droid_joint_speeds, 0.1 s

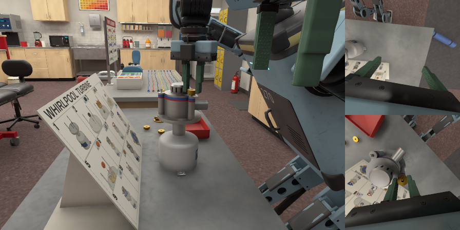R joints 144 -2 -87 94 113 -90 34, 375 96 253, -1 0 -100, -88 48 1, 25. L joints 60 121 1 122 131 -100 28, 295 417 348, 0 0 -100, 0 100 0, 110. Torso joints 347. Base. Camera 408 682 375, 3 -95 -32, -100 -4 1

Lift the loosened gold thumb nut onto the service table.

[0.07, -0.01, -0.06, -0.01, 0.06, 0.05, -1.93, 0.85, 0.03, -0.01, -0.02, 0.00, 0.00, -0.01, -0.01, 0.00, -0.002, 0.000, 0.000, 0.00]
